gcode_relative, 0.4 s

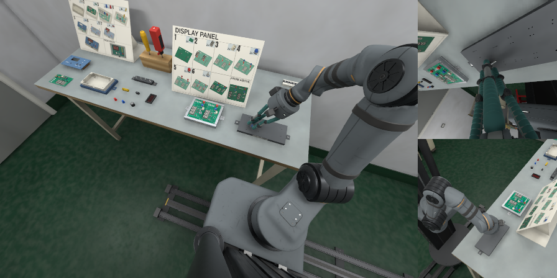R 442 125 41, -8 43 -90, 16 -88 -44, 21. Base. Camera 0 190 635, 44 15 -88, 33 -94 0

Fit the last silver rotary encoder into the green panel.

G91 G1 X-0.4 Y-12.7 Z5.0 A19.3 B3.4 C0.7 S29.6
